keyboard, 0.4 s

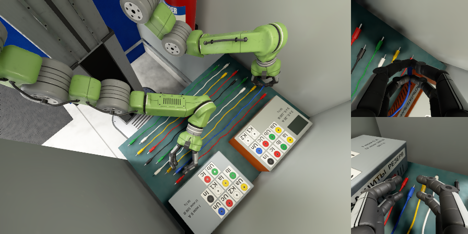R -21 692 11, -35 47 -81, -92 0 39, 28, tips 18 -22 147, 18 22 146, -18 22 146, -18 -22 146. L 332 635 352, 37 93 -1, 89 -36 -27, 0, tips 18 6 144, 18 -3 143, -18 -7 145, -18 9 145. Base. Camera 746, -6 95 30, 100 6 0

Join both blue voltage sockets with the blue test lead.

R> f18 s5 e1 x10 thumb 0 6 1 index 0 -4 0 middle 0 -4 0 ring 0 4 0
